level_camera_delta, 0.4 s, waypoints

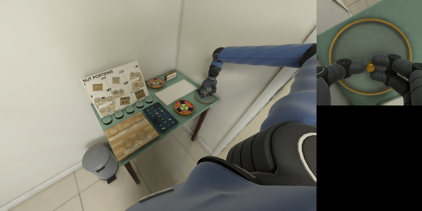R 394 722 764, 0 100 0, -99 0 -11, 8, tips 0 -18 159, 15 13 160, -15 12 160. Base. Camera 1537, 0 74 67, 100 0 0

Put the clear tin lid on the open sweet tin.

R500499500500500500494t500503498i500496499m500496500 B500500500
